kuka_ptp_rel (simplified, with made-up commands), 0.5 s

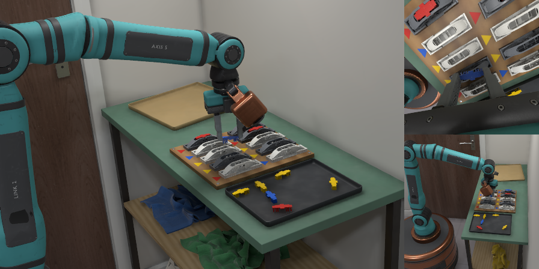R joints -5 -1 108 0 72 111, 638 53 86, 0 -1 -100, 97 -26 1, 43. Camera -30 -1305 761, 36 84 -40, 90 -43 -9

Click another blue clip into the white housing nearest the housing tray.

PTP_REL {A1 -5.50, A2 0.42, A3 1.13, A4 -0.11, A5 -1.27, A6 -6.77}
GRIP(32.8)
